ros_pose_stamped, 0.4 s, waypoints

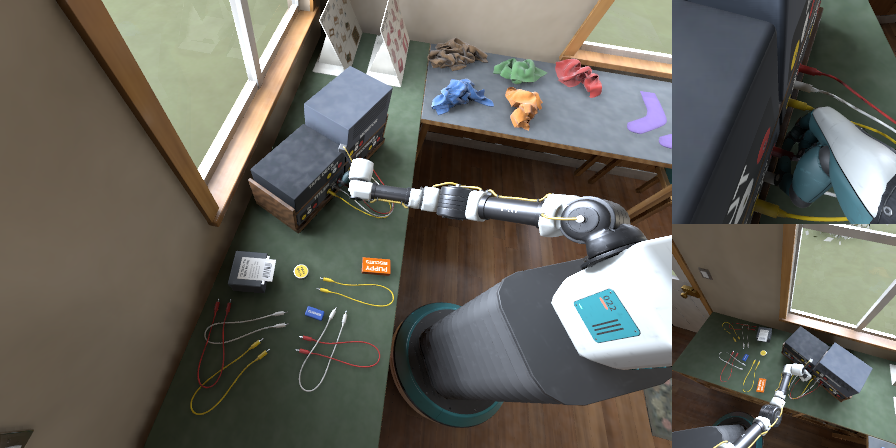R 435 -692 47, 56 -12 -82, -72 -57 -40, 0, tips 16 36 105, 18 57 108, 6 45 63, -10 43 56, -22 42 51. Base. Camera 638 12 1054, -13 -46 -88, -98 21 3
pose: {position: {x: 0.4347, y: -0.6918, z: 0.0474}, orientation: {x: -0.837, y: 0.458, z: -0.286, w: 0.085}}
gripper: {position: 0.0000}
thumb: {thumb_x: 0.0158, thumb_y: 0.0365, thumb_z: 0.1052}
index: {index_x: 0.0184, index_y: 0.0569, index_z: 0.1083}
middle: {middle_x: 0.0065, middle_y: 0.0451, middle_z: 0.0627}
ring: {ring_x: -0.0099, ring_y: 0.0431, ring_z: 0.0561}
little: {little_x: -0.0220, little_y: 0.0415, little_z: 0.0507}
base: {forward: 0.0000, left: 0.0000, turn_left: 0.000}

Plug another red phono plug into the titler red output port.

pose: {position: {x: 0.4318, y: -0.6903, z: 0.0474}, orientation: {x: -0.844, y: 0.442, z: -0.289, w: 0.088}}
thumb: {thumb_x: 0.0220, thumb_y: 0.0609, thumb_z: 0.0879}
index: {index_x: 0.0250, index_y: 0.0308, index_z: 0.0866}
middle: {middle_x: 0.0064, middle_y: 0.0451, middle_z: 0.0626}
ring: {ring_x: -0.0100, ring_y: 0.0432, ring_z: 0.0560}
little: {little_x: -0.0217, little_y: 0.0415, little_z: 0.0506}
base: {forward: 0.0002, left: -0.0002, turn_left: 0.000}
